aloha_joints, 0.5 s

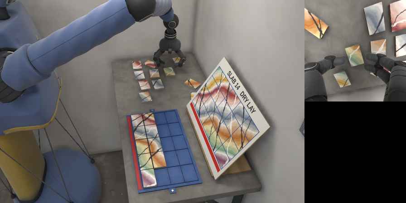R joints 119 -1 -120 91 -59 28 14, 747 173 890, -1 0 -100, -98 21 1, 48, tips 0 -36 159, 15 35 160, -15 35 160. Torso joints 556. Base. Camera 539 -1137 1810, 6 74 -66, 100 -10 -1
[2.072, -0.009, -2.096, 1.585, -1.034, 0.495, 0.240, 0.32, 0.000, -0.036, 0.159, 0.015, 0.035, 0.160, -0.015, 0.035, 0.160, 0.556, 0.000, 0.000, 0.000]

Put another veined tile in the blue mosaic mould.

[2.076, -0.038, -2.145, 1.582, -0.967, 0.496, -0.064, 0.32, 0.000, -0.036, 0.159, 0.015, 0.034, 0.160, -0.015, 0.034, 0.160, 0.556, 0.000, 0.000, 0.000]
